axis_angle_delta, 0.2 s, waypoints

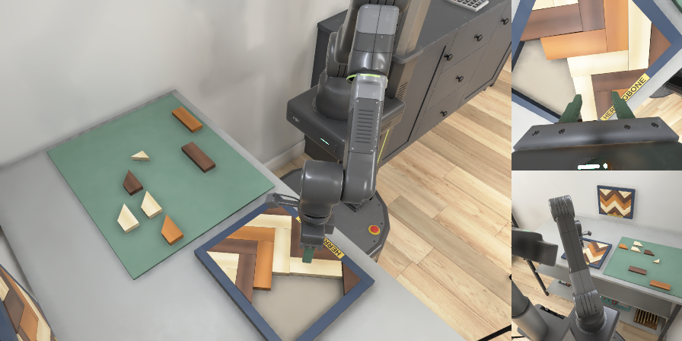R 496 311 70, 0 0 -100, -72 -69 0, 55. Base. Camera 889 605 855, -42 -52 -74, -78 63 0

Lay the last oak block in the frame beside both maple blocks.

position: -0.5 -5.9 0.5; rotation: -0.01 0.01 -1.00 4.0
